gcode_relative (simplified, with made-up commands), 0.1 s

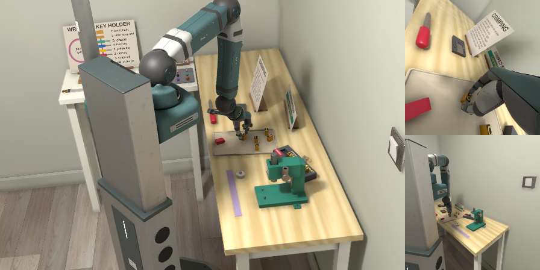R 477 62 32, 1 -5 -100, 98 18 0, 15, tips 15 25 125, 15 68 126, 7 43 74. Base. Camera -763 -1200 1275, 52 64 -57, 74 -67 -7

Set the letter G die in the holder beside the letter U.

G91 G1 X0.2 Y0.2 Z-1.0 A0.0 B0.0 C0.0 S15.2
